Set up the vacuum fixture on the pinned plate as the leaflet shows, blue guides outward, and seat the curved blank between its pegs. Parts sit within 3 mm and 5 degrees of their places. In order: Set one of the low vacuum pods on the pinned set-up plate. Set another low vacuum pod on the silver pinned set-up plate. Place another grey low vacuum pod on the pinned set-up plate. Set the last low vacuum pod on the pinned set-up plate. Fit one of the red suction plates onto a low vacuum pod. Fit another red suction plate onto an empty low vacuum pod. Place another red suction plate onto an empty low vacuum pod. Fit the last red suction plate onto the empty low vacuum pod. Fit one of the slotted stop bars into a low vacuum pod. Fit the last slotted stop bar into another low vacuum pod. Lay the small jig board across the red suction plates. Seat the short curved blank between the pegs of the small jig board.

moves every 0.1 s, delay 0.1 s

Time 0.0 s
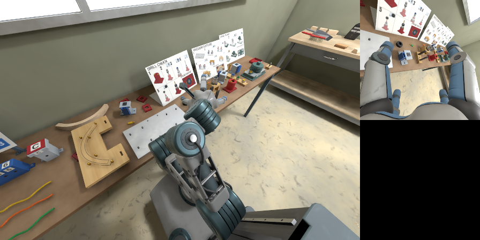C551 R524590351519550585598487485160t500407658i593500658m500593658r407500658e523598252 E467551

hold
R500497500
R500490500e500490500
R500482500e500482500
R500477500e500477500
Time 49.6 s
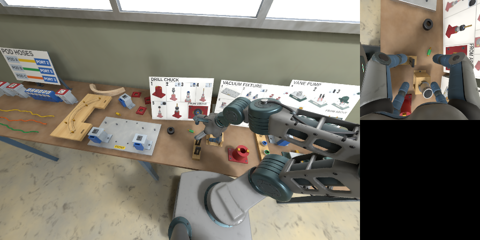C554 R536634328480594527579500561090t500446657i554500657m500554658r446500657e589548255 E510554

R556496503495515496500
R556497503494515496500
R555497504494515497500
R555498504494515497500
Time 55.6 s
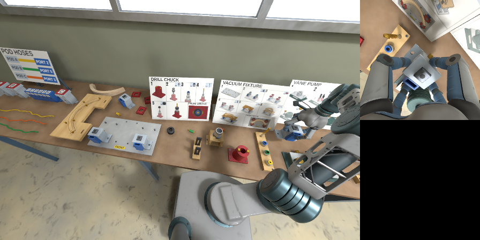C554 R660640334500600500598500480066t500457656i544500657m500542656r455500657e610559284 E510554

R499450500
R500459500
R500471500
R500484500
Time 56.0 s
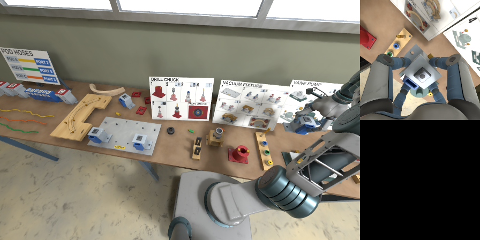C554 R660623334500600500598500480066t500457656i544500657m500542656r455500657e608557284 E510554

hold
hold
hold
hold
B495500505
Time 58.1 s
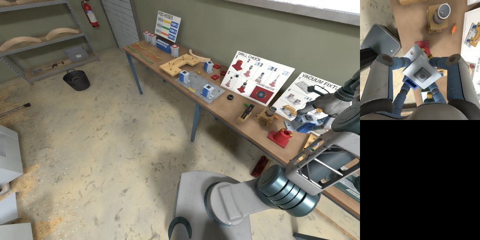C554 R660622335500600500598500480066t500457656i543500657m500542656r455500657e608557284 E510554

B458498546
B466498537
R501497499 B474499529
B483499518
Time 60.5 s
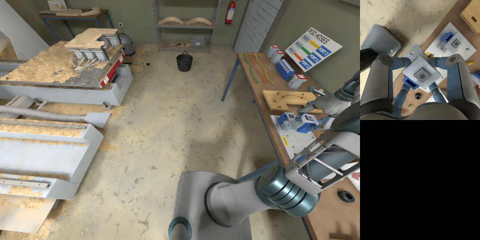C554 R660623335500600500598500480066t500457656i543500657m500541656r455500657e608557284 E510554

B552503547
B546503542
B540503537
B533502530
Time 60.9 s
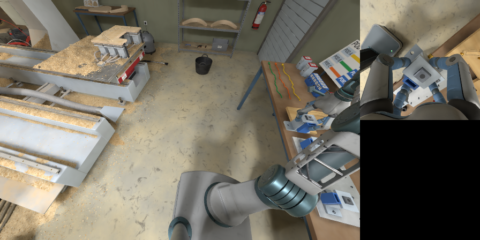C554 R660622335500600500598500480066t500457656i543500657m500541656r455500657e608557284 E510554

R500497498 B526502521
B518501514
B509501506
B503501500
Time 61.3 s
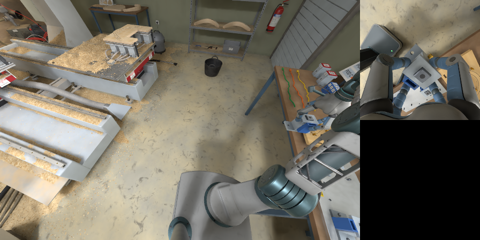C554 R660622334500600499598500480066t500457656i543500657m500541656r455500657e608557284 E510554

B504501495
B510501487
B516501477
R500498500 B522501466
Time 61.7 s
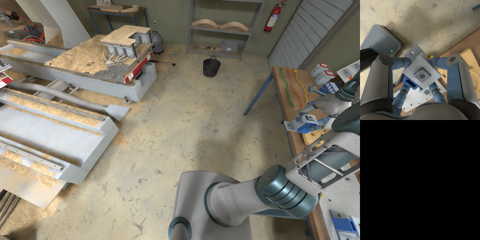C554 R660622334500600500598500480066t500457656i543500657m500541656r455500657e608557284 E510554

R501497498 B527500456
B532499445
B537498437
R501498499 B542498432
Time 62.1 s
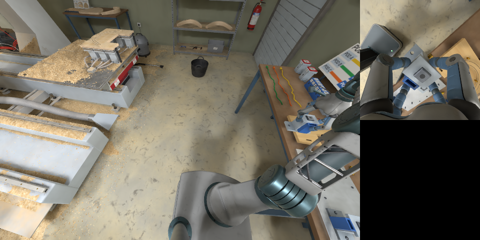C554 R660622334500600500598500480066t500457656i543500657m500541656r455500657e608557284 E510554

B546497428
B549496423
B552495419
B555495417
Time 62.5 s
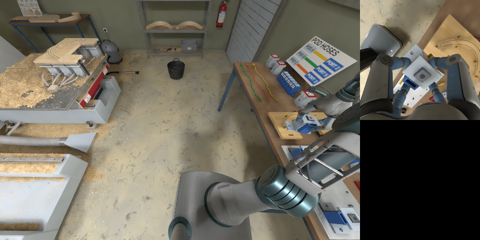C554 R660622334500600500598500480066t500457656i543500657m500541656r455500657e609557284 E510554

B557494416
B558494415
B559493416
B560494418
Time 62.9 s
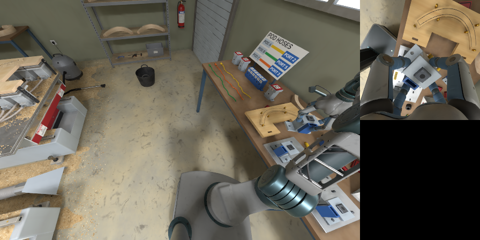C554 R660622334500600500598500480066t500457656i543500657m500541656r455500657e609557284 E510554

B559494420
B558494422
B557494424
B554494429
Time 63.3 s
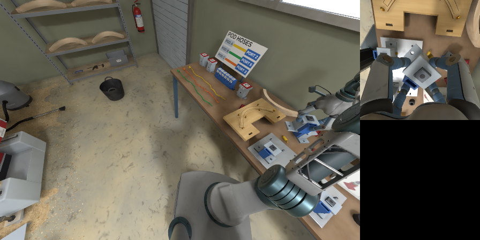C554 R660622334500600500598500480066t500457656i543500657m500542656r455500657e609557284 E510554

B551495433
B549495438
B545496443
B541496447
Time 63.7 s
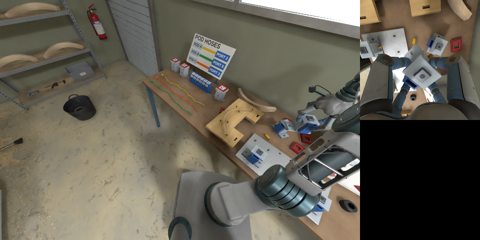C554 R660622334500600500598500480066t500457656i543500657m500541656r455500657e609557283 E510554

R499497499 B536497454
B532497461
B526498469
B521498477
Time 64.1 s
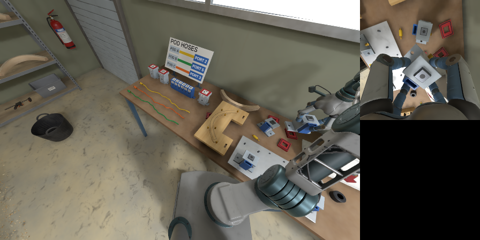C554 R660622334500600500598500480066t500457656i543500657m500542656r455500657e608557284 E510554

R498497499 B515498485
R498497500 B510498491
hold
hold
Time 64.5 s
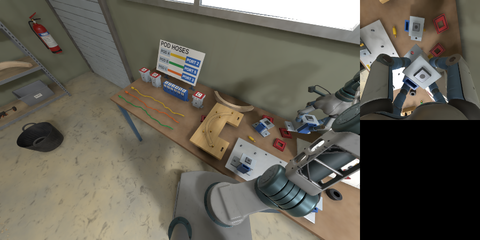C554 R660622334500600500598500480066t500457656i543500657m500541656r455500657e608557284 E510554

hold
hold
hold
hold
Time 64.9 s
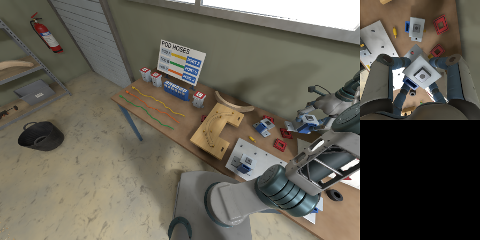C554 R660622334500600500598500480066t500457656i543500657m500541656r455500657e608557284 E510554

hold
hold
hold
hold
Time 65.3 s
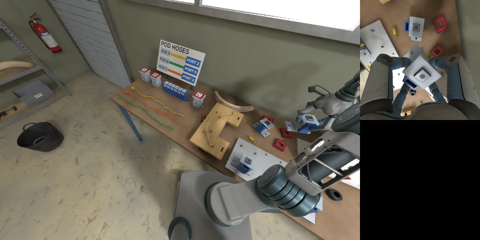C554 R660622334500600500598500480066t500457656i543500657m500541656r455500657e608557284 E510554

B500500500 E495500
E477501
E447501
E414502
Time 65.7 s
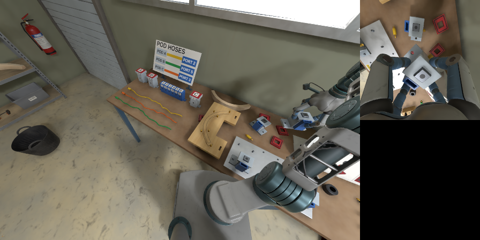C554 R650622348500600500599500489066t500457656i543500657m500541656r455500657e603557294 E505554

E385502
E365503
E357503
E361503
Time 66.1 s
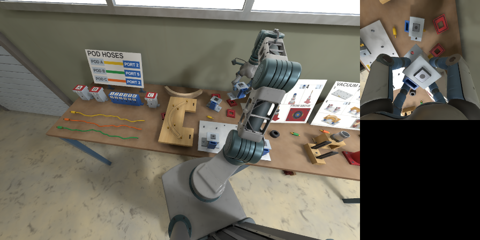C555 R566622410500600500591500542066t500457656i543500657m500541656r455500657e554556339 E473555

E378503
E406502
E441501
hold
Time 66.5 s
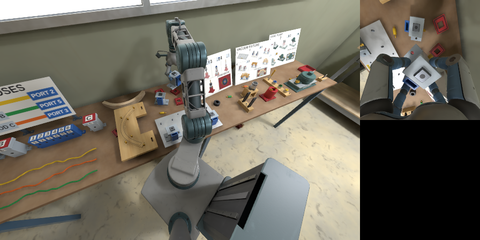C556 R479622422500600500563500577066t500457656i543500657m500541656r455500657e500556353 E447555

hold
hold
hold
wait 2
R500487498502497500500
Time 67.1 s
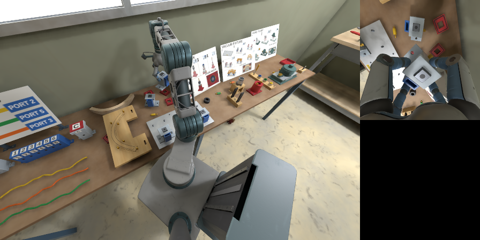C556 R471622421500600500560500580066t500457656i543500657m500541656r455500657e495556353 E445555

R500478497503494501500
R499475495505489501500
R500477493506485500500
R498480490505482500500
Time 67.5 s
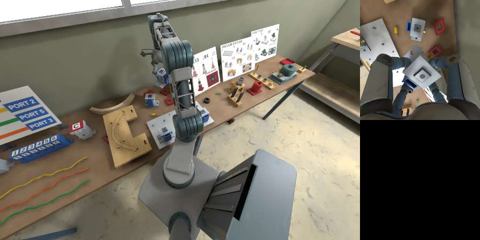C556 R471614420499600505550496587066t500457656i543500657m500541656r455500657e496553348 E445555

R497483487504481499500t500517495m499471488r532500488
R498488485504482499500
R496491482504482499500
R497495481504482499500m499472488
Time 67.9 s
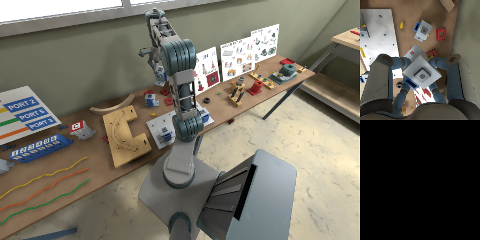C556 R470609415498599511524490596066t500457656i543500657m500541656r455500657e498550339 E445555

R497498481504481498500m499472488
R496501482502481498500m499472488
R496502482499482498500m499472489
R497503483497482497500
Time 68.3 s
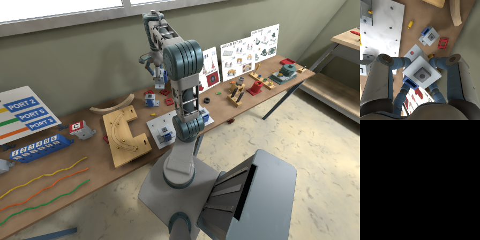C556 R468610407497599515496485599066t500457656i544500657m500541656r455500657e501548332 E445555

R497504484497482497500
R496506484496482497500
R497506484495482497500
R497507484495482498500
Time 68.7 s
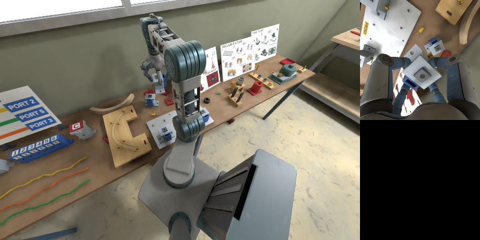C556 R467613400498600509469491595066t500457656i544500657m500541656r455500657e501547331 E445555

R497507485496482498500
R497507485497481498500
R496508485497481499500
R497509485497482499500
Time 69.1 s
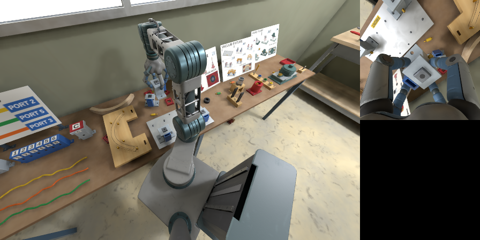C556 R466617394500600503444497583066t500457656i544500657m500541656r455500657e502547329 E445555

R498509485498482500500
R497509485499481500500e508500496
R497509485499481500500
R498509485499481500500
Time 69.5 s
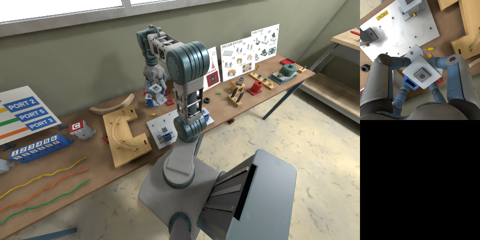C556 R464622388500600501423500564066t500457656i544500657m500541656r455500657e504547328 E445555

R497509486500481500500
R497510486500481500500
R497510486500482500500
R497510486499482500500
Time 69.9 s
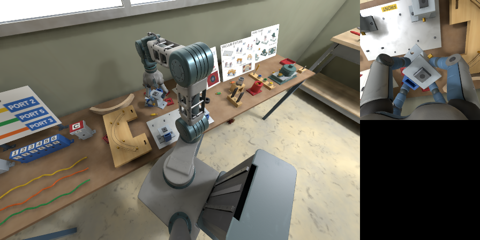C556 R463627382500600500408500539066t500457656i544500657m500541656r455500657e506547325 E445555

R497510485499481500500
R497510486500481500500
R498509486500481500500
R498509486500481500500
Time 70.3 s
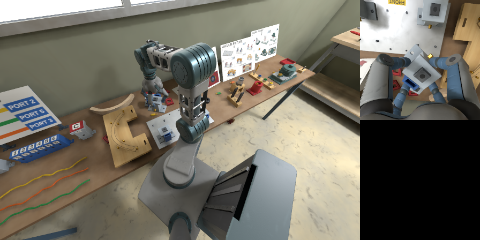C556 R461633376500600500401500512066t500457656i543500657m500541656r455500657e507546323 E445555

R497510486500481500500
R497510485500481500500
R497509485500482500500
R498510487499482500500
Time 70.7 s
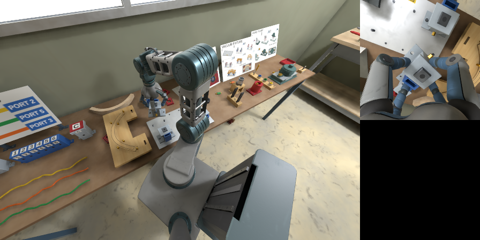C556 R460638370500600501401500483066t500457656i544500657m500541656r455500657e508546322 E445555

R499512489499481500500
R500517493500483500500
R501520495500486500500
R500521498500491500500
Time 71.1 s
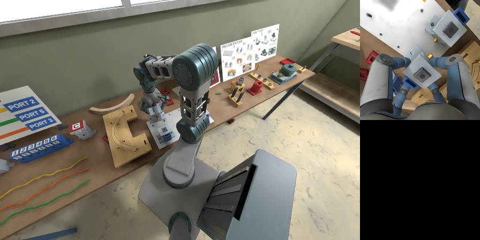C556 R460645366500600500409500458066t500457656i544500657m500541656r455500657e507547323 E445555

R500519499500496500500
R500511499
R500502500
hold
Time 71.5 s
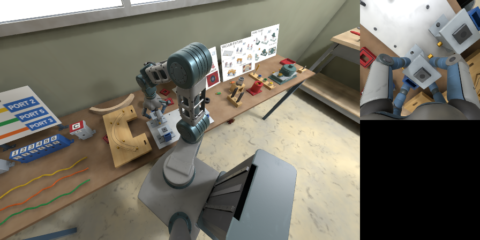C556 R460653365500600500412500452066t500457656i544500657m500541656r455500657e504547325 E445555

R500497500500500500500
hold
Rm499472488
Rm499472488
Rm499472488
Rm499472488
Rm499472488
Rm499472489
hold
R500499499500499500500
R501503498m499472488
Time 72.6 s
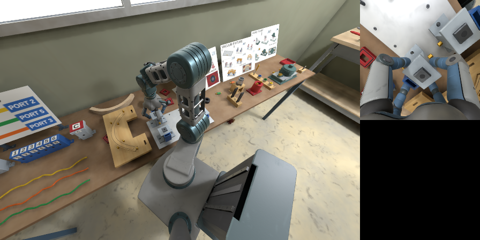C556 R460653365500600500412500452066t500457656i544500657m500541656r455500657e504547325 E445555

R501506498499499499500m499472488
R500507499m499472488
R499506500500500500500t500517496m499472489
R500507499
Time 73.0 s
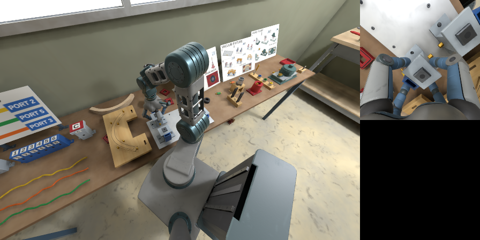C556 R460656365501600500413501451066t500457656i544500657m500541656r455500657e502547327 E445555

R500505499
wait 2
R500500499t500513497i477500493m499478493r525500493
Rt500504499i492500498m500493498r509500498
Rt500499500i501500500m500501500r499500500
Rt500497500i503500500m500503500r497500500
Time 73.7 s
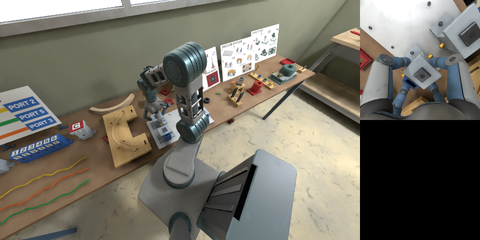C556 R460658365501600500413501451068t500456657i544500657m500542656r454500657e502548328 E445555

Rt500495500i505500500m500505500r495500500
Rt500492500i508500500m500510500r493500500
Rt500493501m500509501
Rt500496501i504500501m500506501r497500501
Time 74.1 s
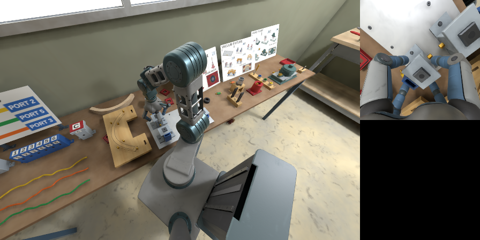C556 R460658365501600500413500451083t500448657i551500657m500550657r447500657e502548328 E445555

R500500501
hold
Rr501500500
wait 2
R500489500
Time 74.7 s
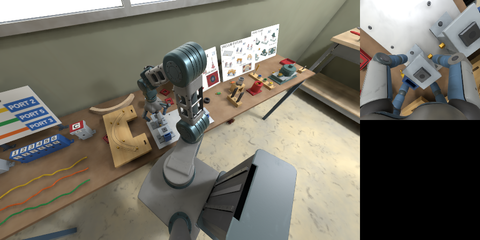C556 R460658365501600500413500451087t500447658i553500658m500553657r447500658e501548328 E445555

R500477500t500498500i503500500m500503500r497500500
R500469500
R500467500500501500500t500498500
R500469502499505499500r499500500
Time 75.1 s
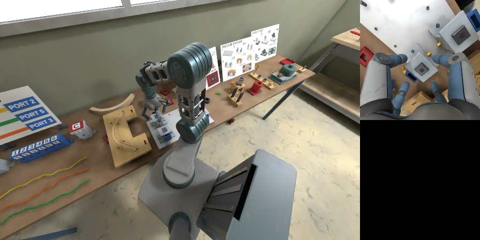C556 R460648365500600500413500452090t500445658i555500658m500555657r445500658e507546323 E445555

R500473504497510498500
R500479507495514498500
R501484510494517498500
R502487512494518498500
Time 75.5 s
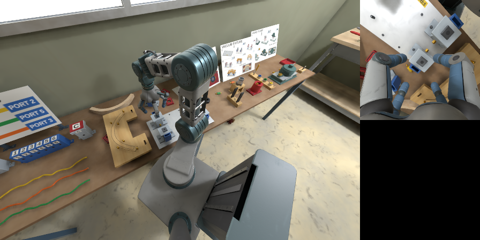C556 R460637367502600495406500467091t500445658i555500658m500555657r445500658e506546323 E445555

R502489514494518498500e494503515
R502491516494518499500
R503493518494519500500
R502496519494519500500
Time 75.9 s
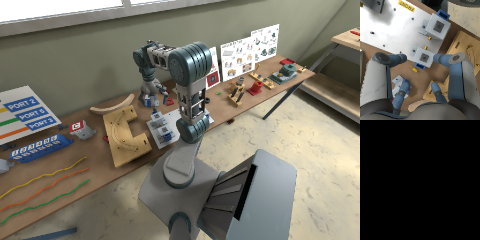C556 R461632373501599486400501493092t500445658i555500658m500555657r445500658e503548330 E445555

R502499519494518500500
R502501519495518501500
R501503518495519502500
R500504518494519502500
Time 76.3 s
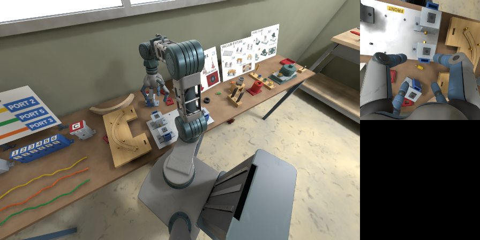C556 R462632381496597478402500521092t500445658i555500658m500555657r445500658e500550339 E445555

R500505518494518502500
R500506518495518503500
R500504517495519503500
R502501517495519503500
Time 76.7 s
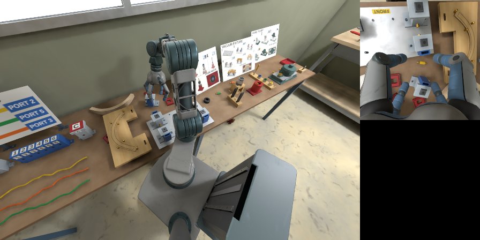C556 R462634388485595473412500547092t500445658i555500658m500555657r445500658e499553349 E445555

R502500518495518503500
R503500518495518504500
R502502518496519505500
R502504518496519505500
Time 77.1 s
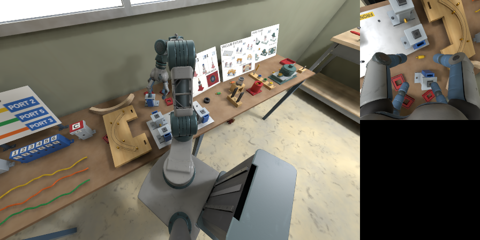C556 R462634396473592471428500569092t500445658i555500658m500555657r445500658e500556357 E445555

R501504517496518505500
R499506517496518505500
R498508515497519505500
R497510514498519505500
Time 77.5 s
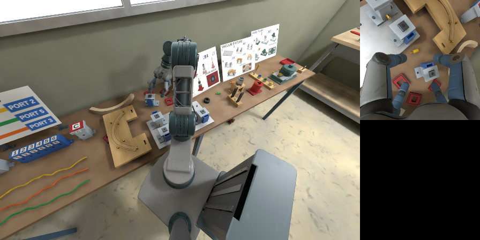C556 R462636403459588476450500586092t500445658i555500658m500555657r445500658e503559361 E445555

R496511512498519506500
R494512511498518506500
R493513509499518506500
R491514506499518505500
